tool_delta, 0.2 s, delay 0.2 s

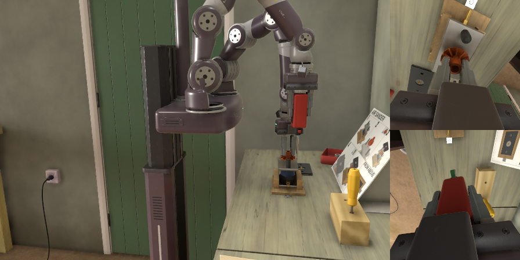R 325 196 1102, -1 100 1, 100 1 -6, 46. L 341 379 1279, -1 100 0, -100 -1 2, 22. Base. Camera 518, -1 22 98, 100 3 0

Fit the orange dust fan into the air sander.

R500501499500500500490 L500500509500500495478 B500500500
